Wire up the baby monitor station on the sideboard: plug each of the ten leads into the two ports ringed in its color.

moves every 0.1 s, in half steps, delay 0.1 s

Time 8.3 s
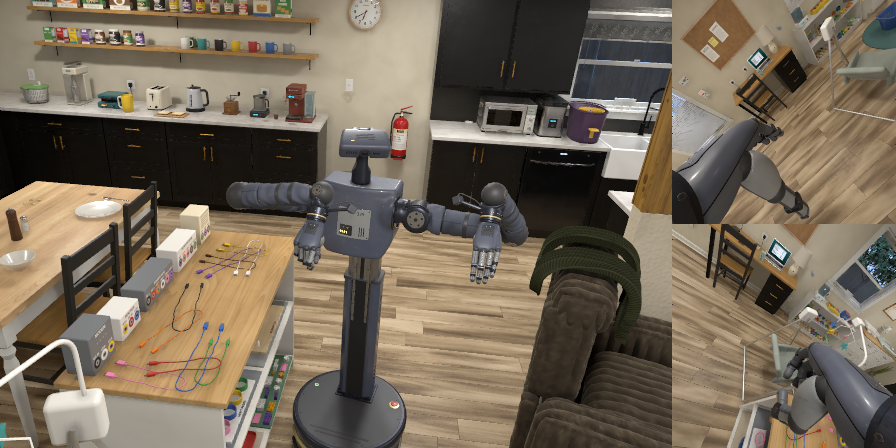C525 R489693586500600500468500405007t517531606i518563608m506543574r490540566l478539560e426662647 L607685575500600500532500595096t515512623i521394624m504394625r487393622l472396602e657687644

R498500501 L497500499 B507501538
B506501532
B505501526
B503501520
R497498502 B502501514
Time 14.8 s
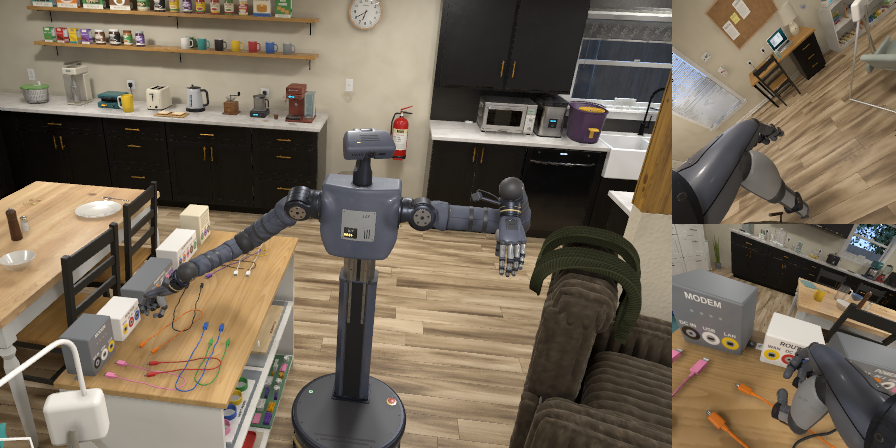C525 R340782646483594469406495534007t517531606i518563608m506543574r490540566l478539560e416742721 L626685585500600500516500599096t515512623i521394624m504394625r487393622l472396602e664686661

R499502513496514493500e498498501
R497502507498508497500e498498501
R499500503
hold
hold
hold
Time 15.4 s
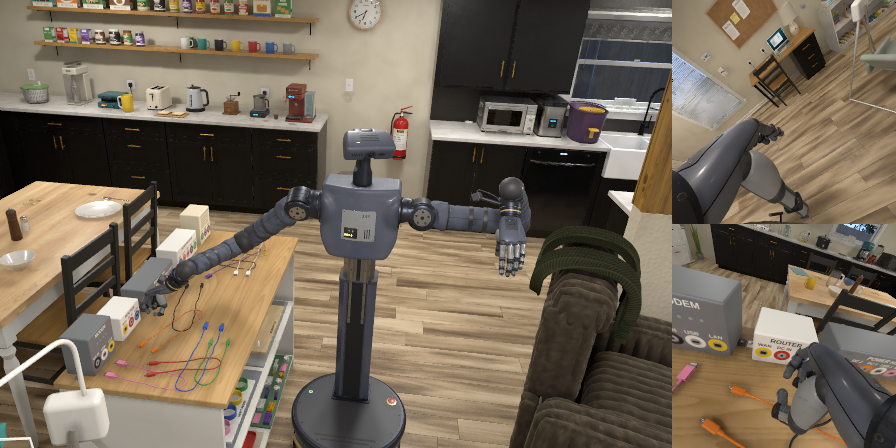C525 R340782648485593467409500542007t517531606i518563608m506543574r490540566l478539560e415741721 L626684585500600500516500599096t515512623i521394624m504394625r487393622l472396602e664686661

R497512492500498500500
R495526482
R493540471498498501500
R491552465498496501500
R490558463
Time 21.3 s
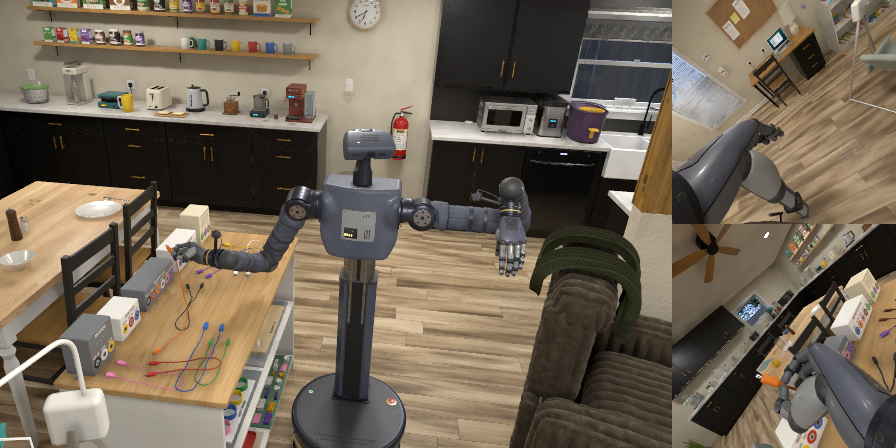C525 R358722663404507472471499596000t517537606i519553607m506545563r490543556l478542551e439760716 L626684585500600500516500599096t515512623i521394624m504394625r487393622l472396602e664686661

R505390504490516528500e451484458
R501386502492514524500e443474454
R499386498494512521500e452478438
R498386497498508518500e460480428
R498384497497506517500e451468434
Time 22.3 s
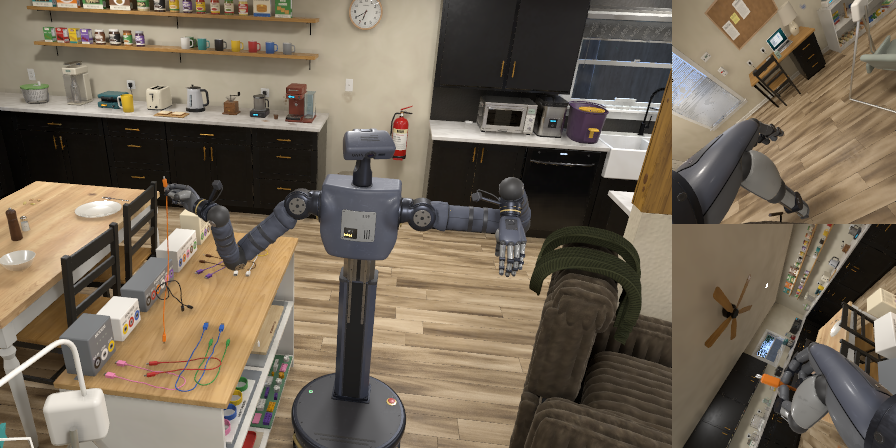C525 R358660664405473486485502599000t517537606i519553607m506545563r489543556l478542551e411742689 L626684585500600500516500599096t515512623i521394624m504394625r487393622l472396602e664686661

R504384502504494507500e448420479
R505388504506492508500e453420490
R507390507507492510500e460420498
R508398509508492509500e466424503
R508410509510494508500e472432509
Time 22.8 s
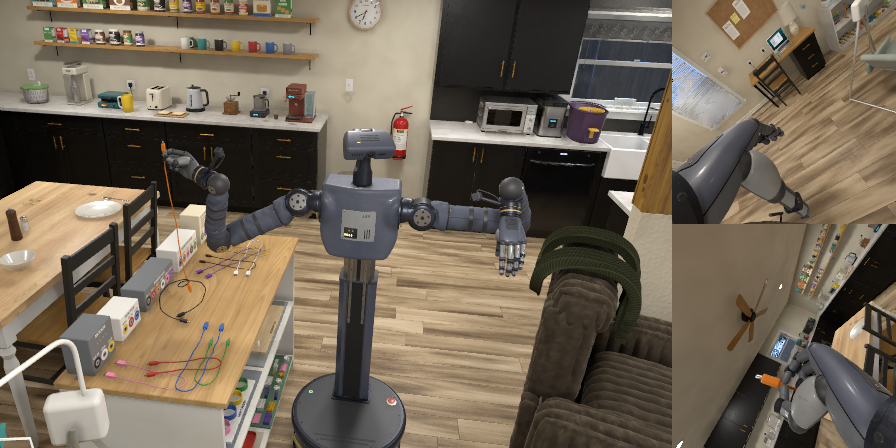C525 R359629665408467480480496598000t517537606i519553607m506545563r489543556l478542551e398721684 L626684585500600500516500599096t515512623i521394624m504394625r487393622l472396602e664686661

R507436507507496507500e482452512
R503460505506498506500
R501480502502498503500
hold
hold
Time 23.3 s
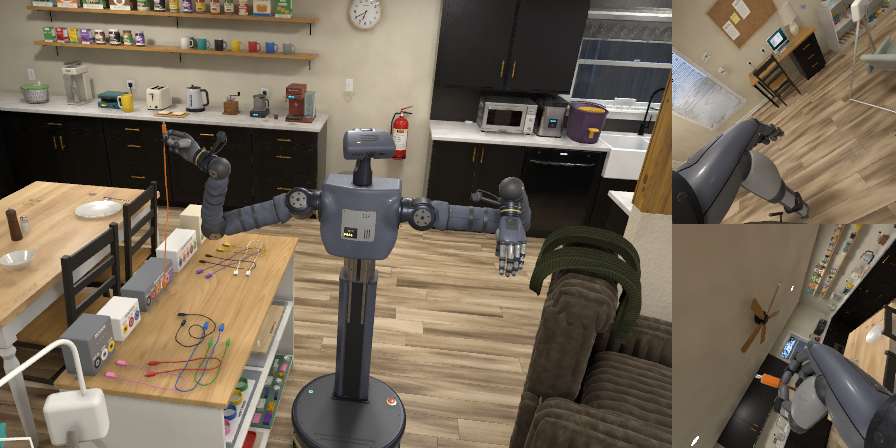C525 R360616666410464476478490597000t517537606i519553607m506545563r489543556l478542551e393709686 L626684585500600500516500599096t515512623i521394624m504394625r487393622l472396602e664686661

Ri501495498
Rt501503499i501497499m500500501
Rt501502499i500498499m500499503r500499502l501499502
Ri500497499r500499503
Rm500499503l501499503
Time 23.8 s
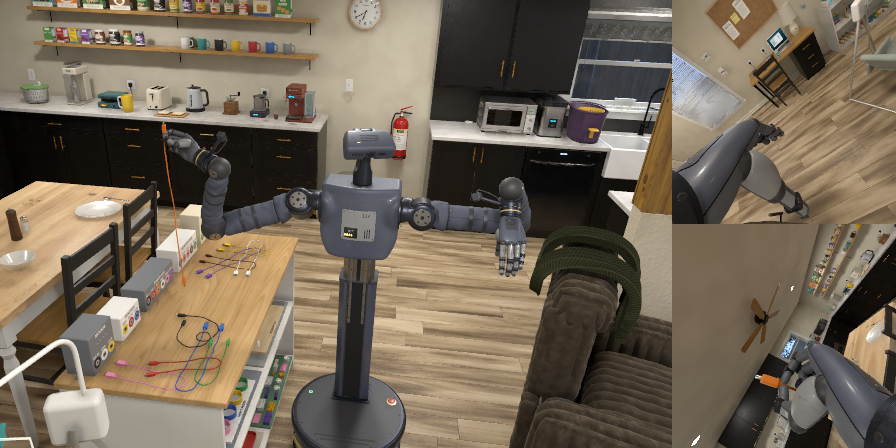C525 R360616666410463476478490597000t517536606i519553608m506545564r490542557l478541552e393709685 L626684585500600500516500599096t515512623i521394624m504394625r487393622l472396602e664686661

Rr500499502
hold
hold
hold
hold
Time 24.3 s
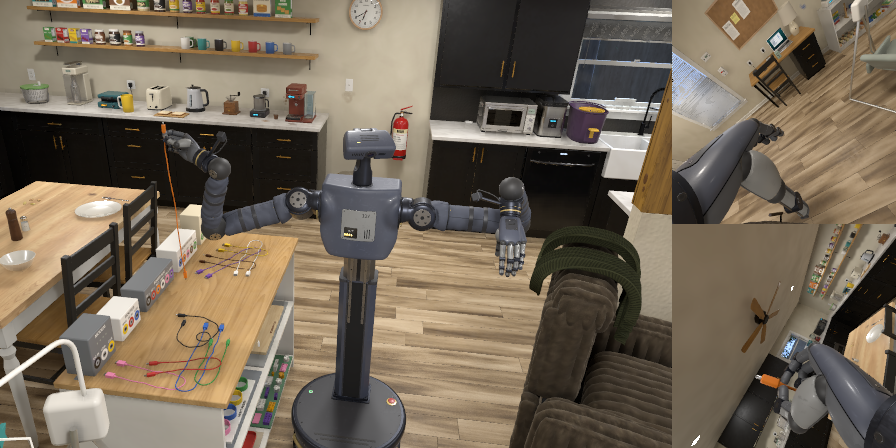C525 R360616666410463476478490597000t517536607i519553608m506544567r490541560l478540554e394709685 L626684585500600500516500599096t515512623i521394624m504394625r487393622l472396602e664686661

hold
hold
hold
hold
hold
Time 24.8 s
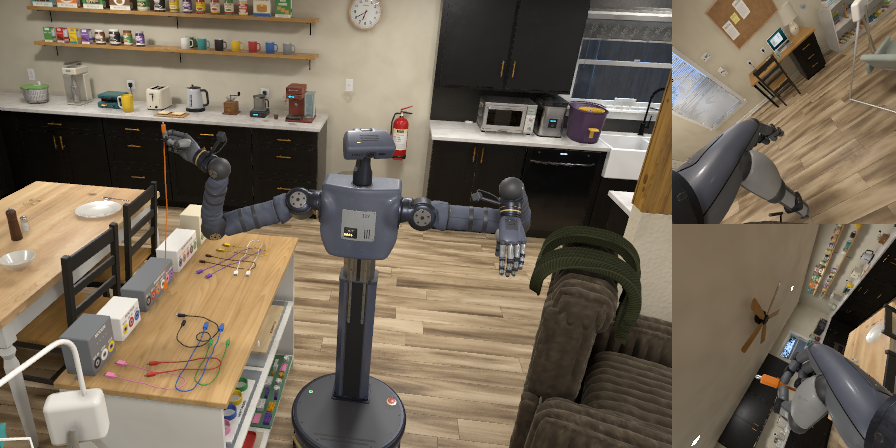C525 R360616666410463476478490597000t517536607i519553608m506544567r490541560l478540554e394709685 L626684585500600500516500599096t515512623i521394624m504394625r487393622l472396602e664686661

hold
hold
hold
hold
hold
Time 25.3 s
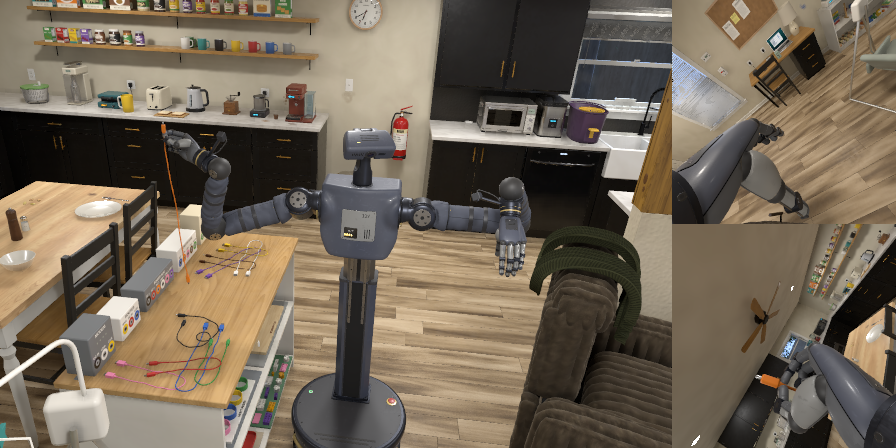C525 R360616666410463476478490597000t517536607i519553608m506544567r490541560l478540554e394709685 L626684585500600500516500599096t515512623i521394624m504394625r487393622l472396602e664686661

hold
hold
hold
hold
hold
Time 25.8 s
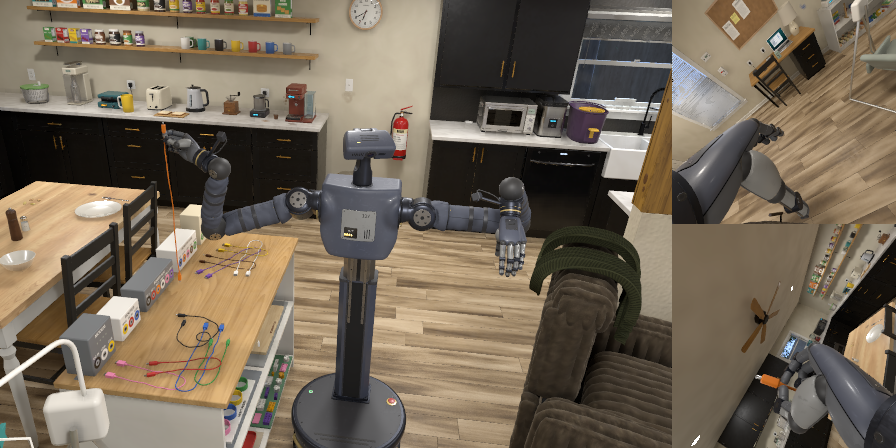C525 R360616666410463476478490597000t517536607i519553608m506544567r490541560l478540554e394709685 L626684585500600500516500599096t515512623i521394624m504394625r487393622l472396602e664686661

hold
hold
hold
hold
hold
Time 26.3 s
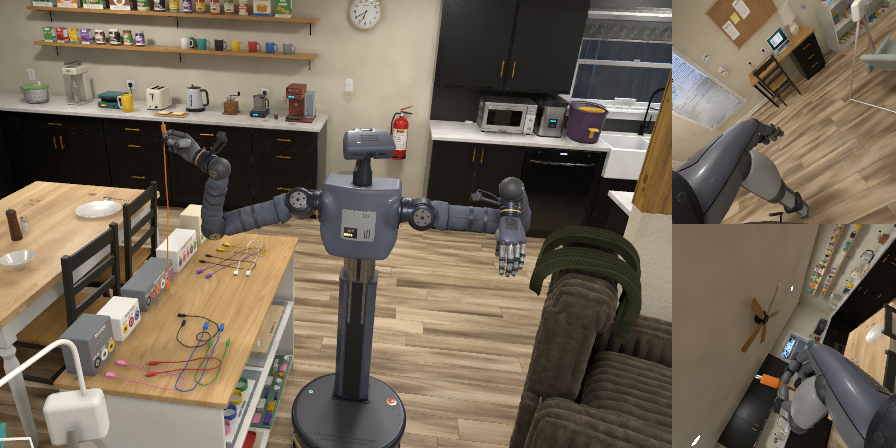C525 R360616666410463476478490597000t517536607i519553608m506544567r490541560l478540554e394709685 L626684585500600500516500599096t515512623i521394624m504394625r487393622l472396602e664686661

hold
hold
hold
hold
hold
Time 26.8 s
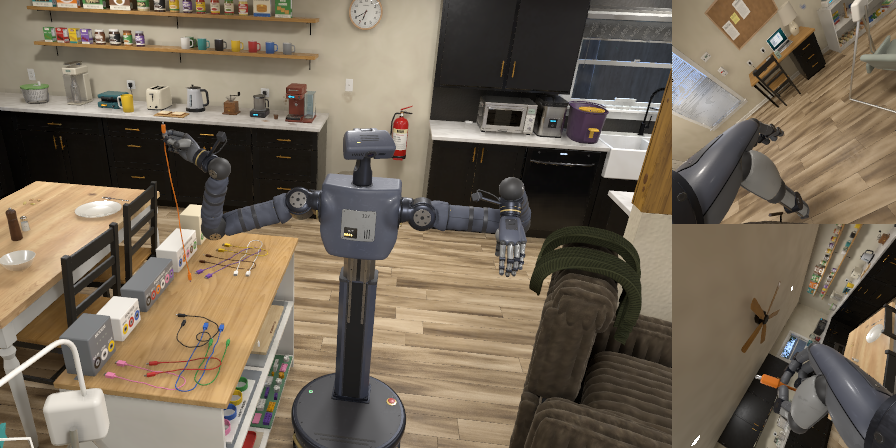C525 R360616666410463476478490597000t517536607i519553608m506544567r490541560l478540554e394709685 L626684585500600500516500599096t515512623i521394624m504394625r487393622l472396602e664686661

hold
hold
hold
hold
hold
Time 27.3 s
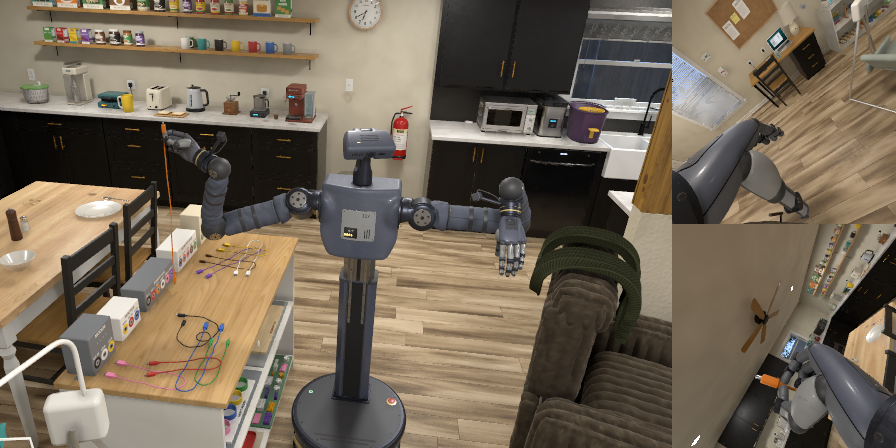C525 R360616666410463476478490597000t517536607i519553608m506544567r490541560l478540554e394709685 L626684585500600500516500599096t515512623i521394624m504394625r487393622l472396602e664686661

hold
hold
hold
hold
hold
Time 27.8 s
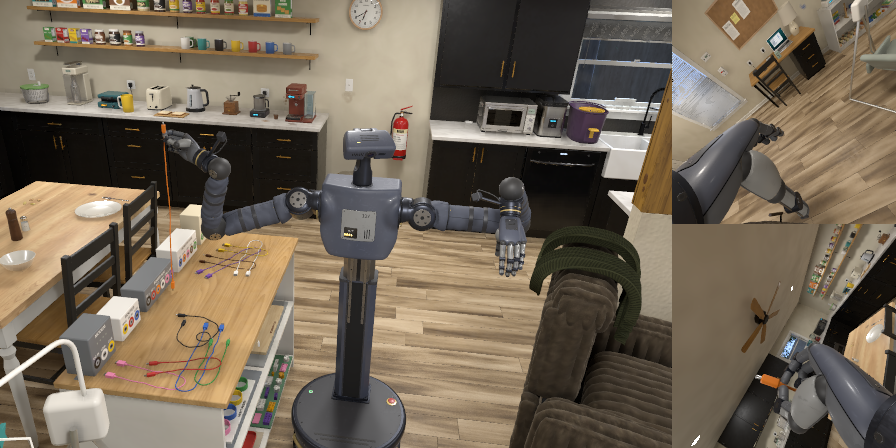C525 R360616666410463476478490597000t517536607i519553608m506544567r490541560l478540554e394709685 L626684585500600500516500599096t515512623i521394624m504394625r487393622l472396602e664686661

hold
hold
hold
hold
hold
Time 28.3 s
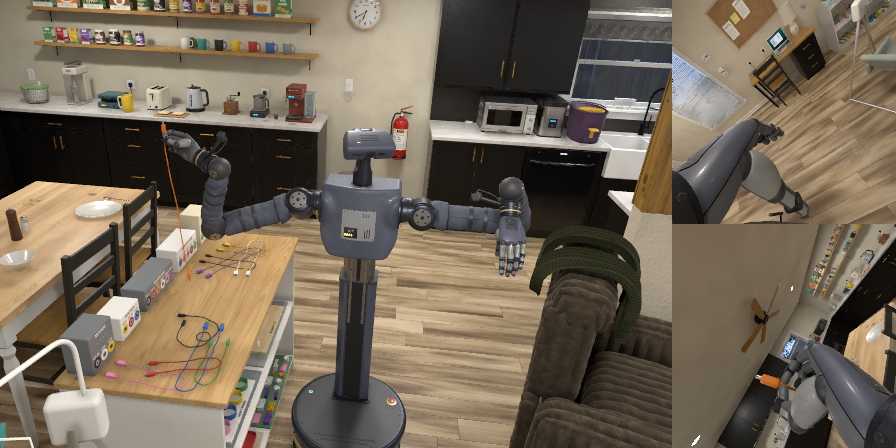C525 R360616666410463476478490597000t517536607i519553608m506544567r490541560l478540554e394709685 L626684585500600500516500599096t515512623i521394624m504394625r487393622l472396602e664686661

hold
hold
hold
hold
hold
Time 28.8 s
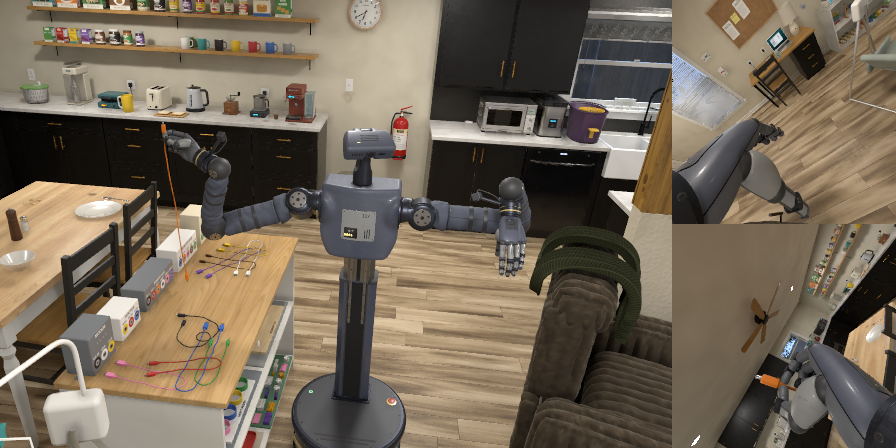C525 R360616666410463476478490597000t517536607i519553608m506544567r490541560l478540554e394709685 L626684585500600500516500599096t515512623i521394624m504394625r487393622l472396602e664686661

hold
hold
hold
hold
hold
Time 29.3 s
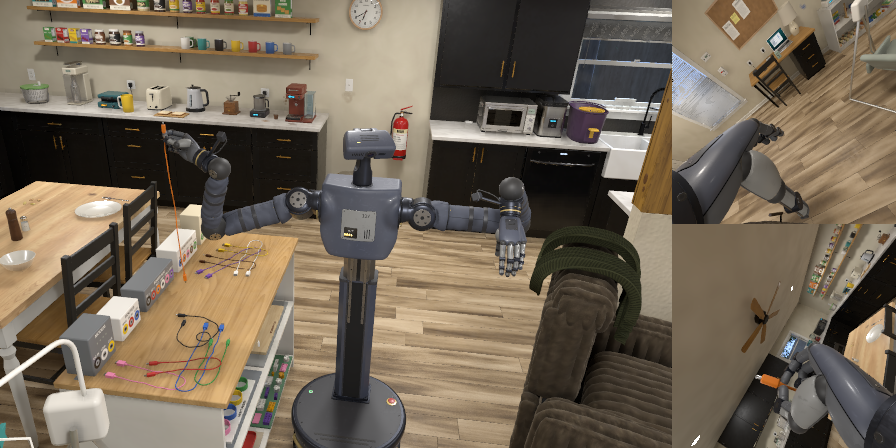C525 R360616666410463476478490597000t517536607i519553608m506544567r490541560l478540554e394709685 L626684585500600500516500599096t515512623i521394624m504394625r487393622l472396602e664686661

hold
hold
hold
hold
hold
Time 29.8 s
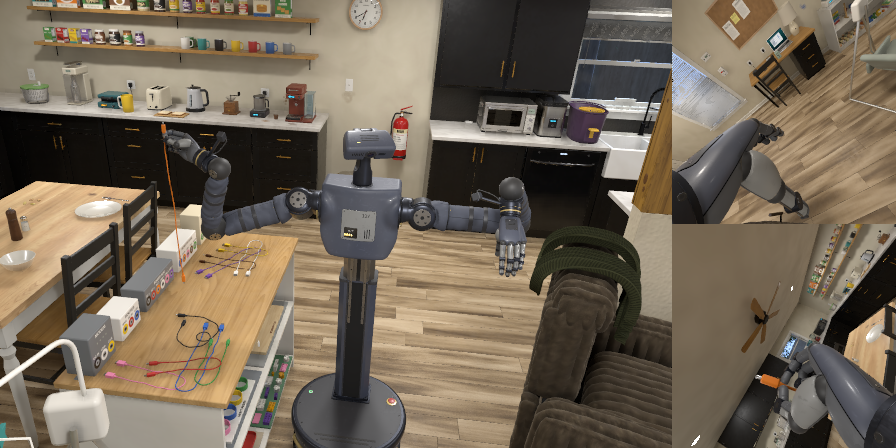C525 R360616666410463476478490597000t517536607i519553608m506544567r490541560l478540554e394709685 L626684585500600500516500599096t515512623i521394624m504394625r487393622l472396602e664686661

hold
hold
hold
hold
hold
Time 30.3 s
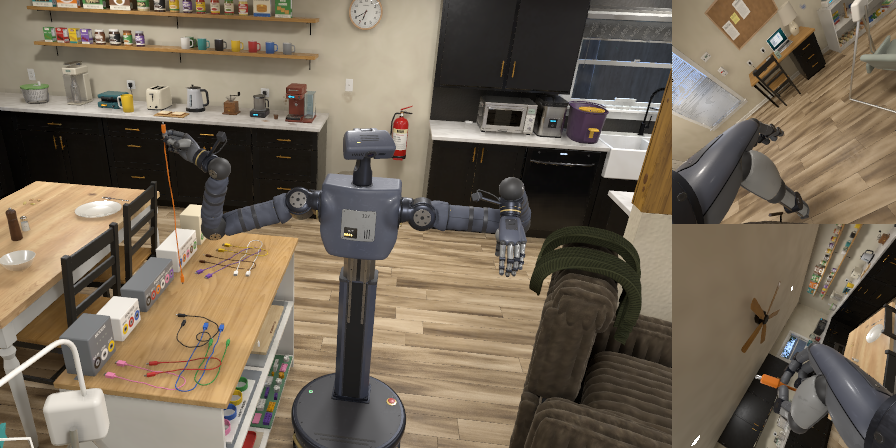C525 R360616666410463476478490597000t517536607i519553608m506544567r490541560l478540554e394709685 L626684585500600500516500599096t515512623i521394624m504394625r487393622l472396602e664686661

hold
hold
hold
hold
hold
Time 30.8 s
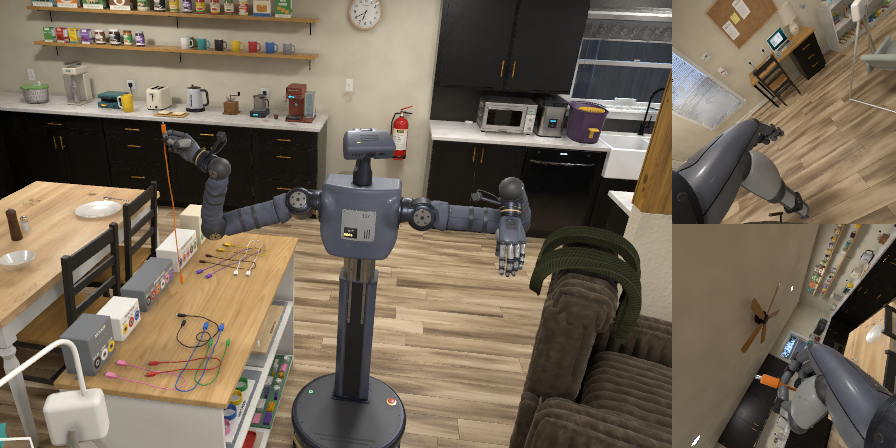C525 R360616666410463476478490597000t517536607i519553608m506544567r490541560l478540554e394709685 L626684585500600500516500599096t515512623i521394624m504394625r487393622l472396602e664686661

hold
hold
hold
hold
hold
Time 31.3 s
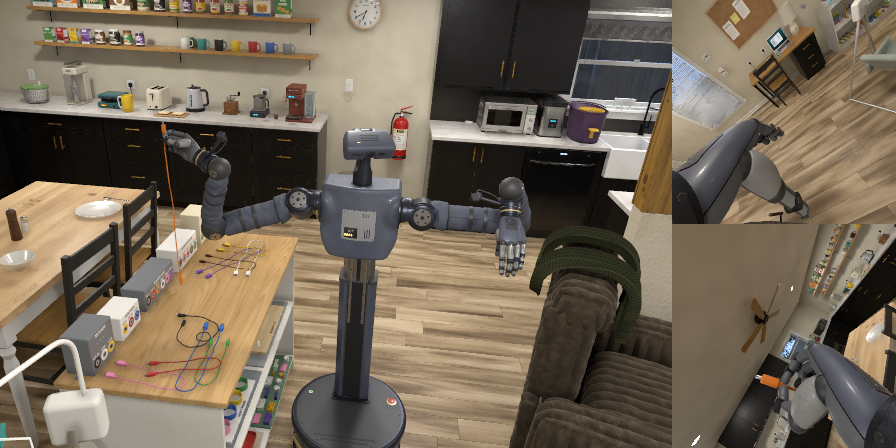C525 R360616666410463476478490597000t517536607i519553608m506544567r490541560l478540554e394709685 L626684585500600500516500599096t515512623i521394624m504394625r487393622l472396602e664686661

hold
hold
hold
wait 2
R505500511498504501500
R512498526497510502500
